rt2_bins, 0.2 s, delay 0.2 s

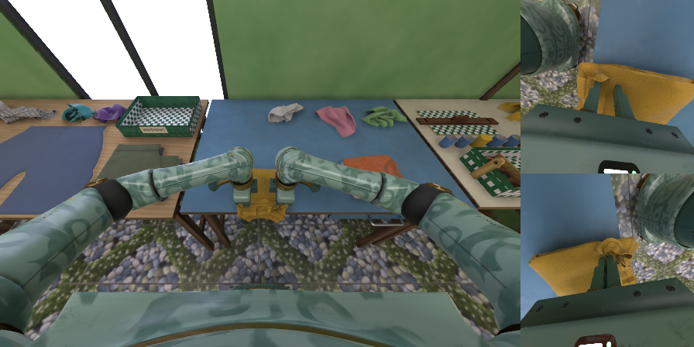R 419 -64 820, 4 8 -100, -100 1 -4, 2. L 422 50 808, -1 -4 -100, 100 0 -1, 24. Base. Head 0 54. Camera 137 0 1369, 58 0 -81, 0 -100 0

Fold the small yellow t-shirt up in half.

0 128 128 128 128 128 128 255 128 128 127 128 128 128 199 128 128 128 128 128
